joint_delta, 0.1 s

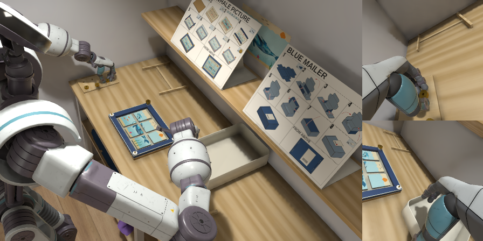R joints 68 45 -78 114 43 -57 38, 616 -53 135, 0 1 -100, 82 58 0, 110, tips 22 -7 153, 34 123 155, 9 123 155. L joints 28 83 -51 89 52 -23 44, 546 695 28, 0 0 -100, -97 -24 0, 16, tips 22 -40 152, 33 -77 154, 9 -76 154. Torso joints 547. Base. Camera -25 -972 1342, 40 61 -68, 86 -51 5

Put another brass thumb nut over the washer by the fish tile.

R500500500500500500500499t500500500i500500500m500500500 L500499500500501499498485t501491498i499505499m500503499 B500500500
